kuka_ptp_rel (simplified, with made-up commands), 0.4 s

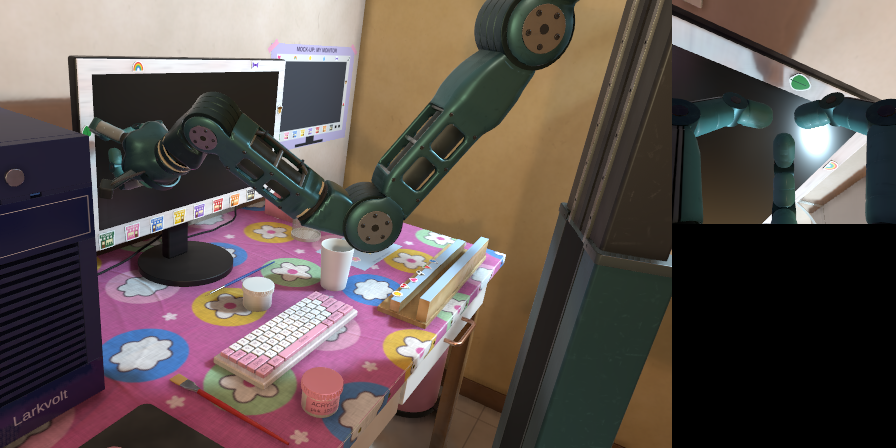R joints -22 26 99 -31 -85 42, 678 61 336, 90 -44 -1, -4 -10 99, 21, tips 0 -19 137, 16 9 137, -16 9 136. Torso joints 688. Base. Camera 188 798 548, 14 -92 -36, -98 -19 11

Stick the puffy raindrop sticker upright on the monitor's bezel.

PTP_REL {A1 3.09, A2 -8.99, A3 13.96, A4 4.78, A5 -6.29, A6 15.85}
GRIP(20.9)
